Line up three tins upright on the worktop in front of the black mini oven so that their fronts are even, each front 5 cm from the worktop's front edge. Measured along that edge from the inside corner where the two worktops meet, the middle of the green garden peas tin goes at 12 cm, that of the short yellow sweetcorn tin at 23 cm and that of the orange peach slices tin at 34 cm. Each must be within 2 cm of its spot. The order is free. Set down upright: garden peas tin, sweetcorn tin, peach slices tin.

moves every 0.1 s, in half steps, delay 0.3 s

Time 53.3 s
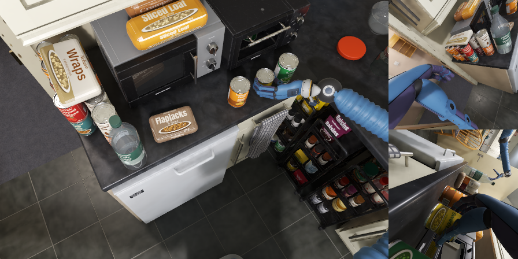C565 R572753420448536578417500445069t515500644i523584643m506584643r490584638e707731309 L360680288500600500498500400116t515527639i523389642m506389642r490388637e366704170

hold
hold
hold
R500496498
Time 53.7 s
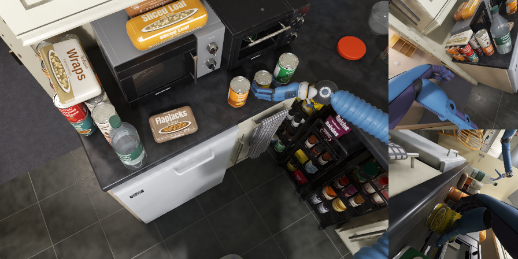C565 R571756421448536578417500445070t515500644i523584643m506584643r490584638e706730311 L360680288500600500498500400116t515527639i523389642m506389642r490388637e366704170

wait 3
Rt501528503i499479497m500489498r500494500
Rt500511502i500491499m500495499r500498500
Rt500499500i500500499m500500501r500500499
Rt500498501i500501500m500501500r500501500
Rt500499500r500501500
Rt500498498i500501500m500501499r500501500
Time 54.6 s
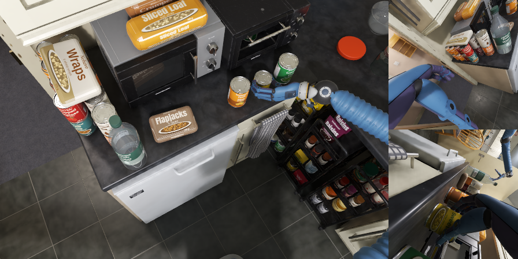C565 R571756421448536578417500445069t515500645i523584643m506584643r489584639e706730311 L360680288500600500498500400116t515527639i523389642m506389642r490388637e366704170

Rt500497498i500502500m500502500r500502500
Rt500495499i500507500m500507500r500507500
Rt501490498i500509500m500510500r500510500
Rt500489497r500508499
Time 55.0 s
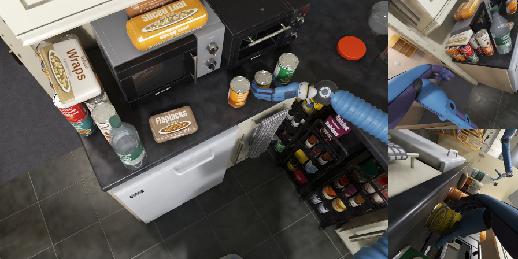C565 R571756421448536578417500445075t514496644i523586643m506586643r489586638e706730311 L360680288500600500498500400116t515527639i523389642m506389642r490388637e366704170

Rt500492498
Rt500498500
Rt500499500
R504488491t500501499
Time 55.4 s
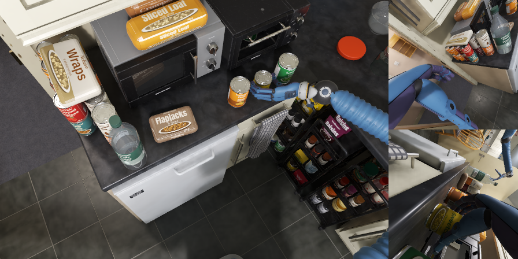C565 R571756421448536578417500445094t515486642i523595643m506596643r489596638e706730311 L360680288500600500498500400116t515527639i523389642m506389642r490388637e366704170

R509476481t500502499
R517456471
R526436461500498500500
R529416458
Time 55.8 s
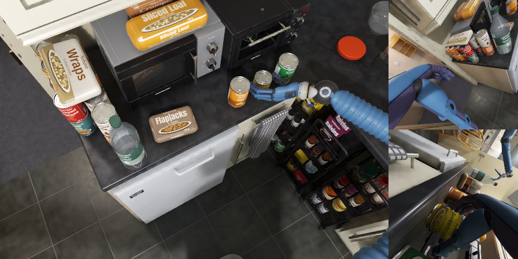C565 R572756420448536578417500445097t515484642i523596643m506596643r489597637e707730310 L360680288500600500498500400116t515527639i523389642m506389642r490388637e366704170

R527402457
R523400464
R517404471 L499498498
R513424480
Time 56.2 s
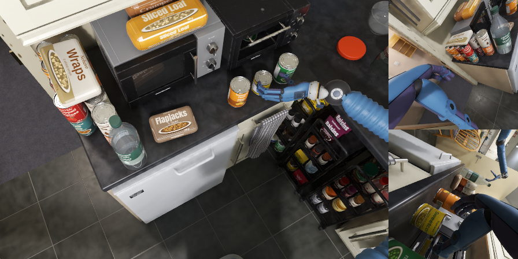C565 R576744413448536578417500444094t515487641i523596643m506596643r489597637e711731304 L360680288500600500498500400116t515527639i523389642m506389642r490388637e366704170

R508448485
R504472491
hold
hold
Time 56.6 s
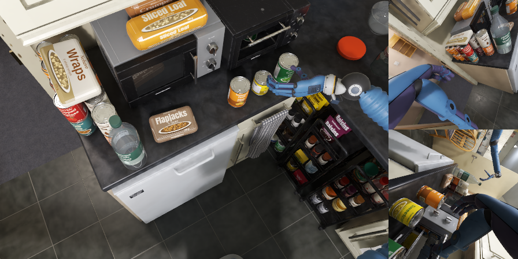C565 R580725407448536577417500444094t515487641i523596643m506596643r489597637e713730300 L360680288500600500498500400116t515527639i523389642m506389642r490388637e366704170

hold
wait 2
R497496497
hold
hold
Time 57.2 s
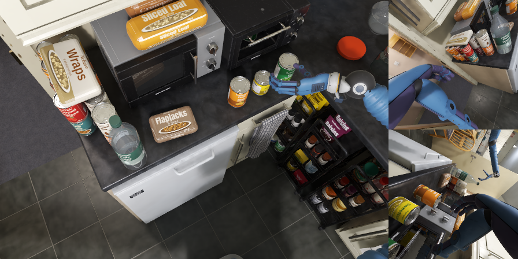C565 R581722406448536577417500444094t515487641i523596643m506596643r489597637e713730300 L360680288500600500498500400116t515527639i523389642m506389642r490388637e366704170

hold
hold
hold
hold
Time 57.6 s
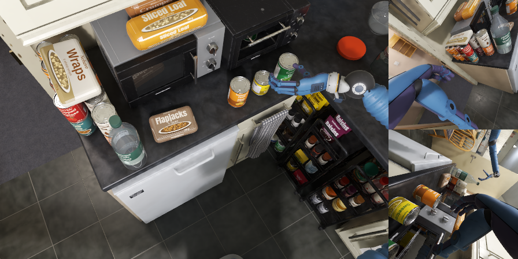C565 R580722406448536577417500444094t515487641i523596643m506596643r489597637e713730300 L360680288500600500498500400116t515527639i523389642m506389642r490388637e366704170

hold
hold
hold
hold
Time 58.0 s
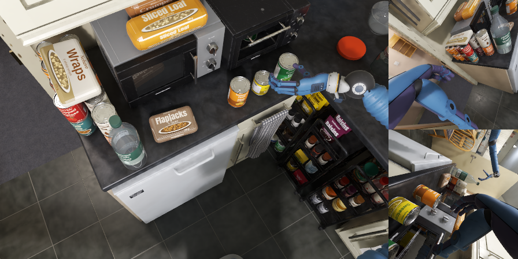C565 R580722406448536577417500444094t515487641i523596643m506596643r489597637e713730300 L360680288500600500498500400116t515527639i523389642m506389642r490388637e366704170

hold
hold
hold
hold
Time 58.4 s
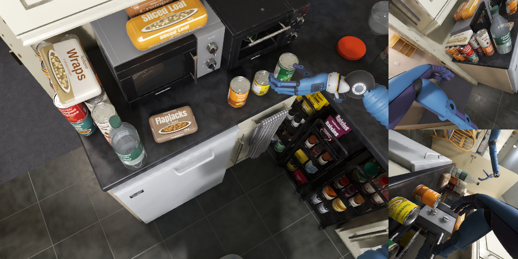C565 R580722406448536577417500444094t515487641i523596643m506596643r489597637e713730300 L360680288500600500498500400116t515527639i523389642m506389642r490388637e366704170

done
